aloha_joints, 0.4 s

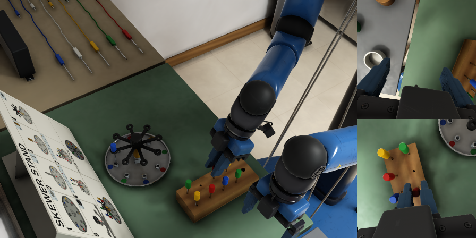R joints -27 11 93 -13 -86 35, 538 -32 92, 37 -5 -93, -15 -99 0, 17. L joints -7 17 95 -1 -102 7, 563 160 131, 17 0 -99, 0 -100 0, 94. Torso joints 801. Base. Camera 970 361 954, -40 -50 -77, -80 59 3
[-0.125, 0.291, 1.658, -0.024, -1.779, 0.118, 1.00, -0.480, 0.190, 1.632, -0.219, -1.501, 0.606, 0.18, 0.801, 0.000, 0.000, 0.000]

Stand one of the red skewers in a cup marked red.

[-0.125, 0.291, 1.659, -0.023, -1.779, 0.118, 1.00, -0.480, 0.194, 1.654, -0.219, -1.527, 0.600, 0.00, 0.801, 0.000, 0.000, 0.000]
